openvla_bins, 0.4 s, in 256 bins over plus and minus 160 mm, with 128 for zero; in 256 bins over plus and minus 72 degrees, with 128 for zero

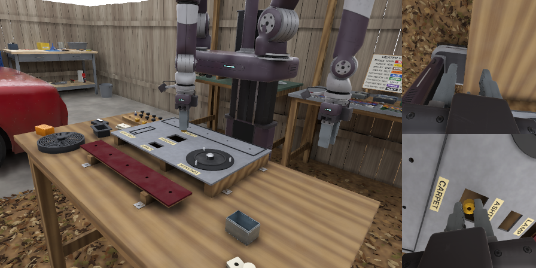R -63 -31 959, -5 93 35, -14 34 -93, 18. L 386 22 794, -4 94 35, -73 21 -66, 38. Base. Camera 413, 5 -94 -35

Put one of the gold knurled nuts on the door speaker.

164 143 88 130 100 117 1 128 128 128 128 128 128 104 128 128 128
